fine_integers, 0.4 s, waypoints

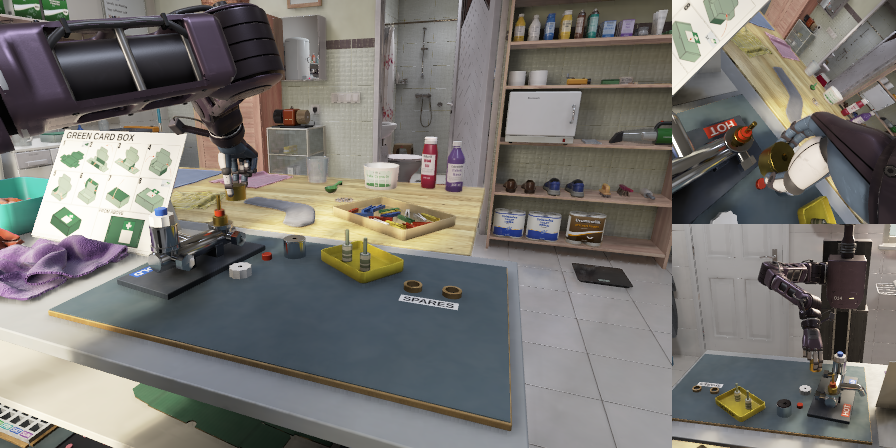R 627 -96 971, -1 0 -100, 98 22 -1, 34, tips 13 15 104, 20 62 105, 5 62 105, -8 34 48, -18 34 44. Base. Camera -88 -573 1155, 90 32 -30, 34 -94 -1
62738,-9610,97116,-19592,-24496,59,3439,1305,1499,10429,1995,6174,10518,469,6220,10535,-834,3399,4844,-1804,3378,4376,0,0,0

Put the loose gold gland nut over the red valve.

64783,-3975,101365,-18070,-25653,21,1969,1404,3277,10032,1902,5243,10319,456,5282,10281,-829,3514,4735,-1774,3399,4350,0,-51,0
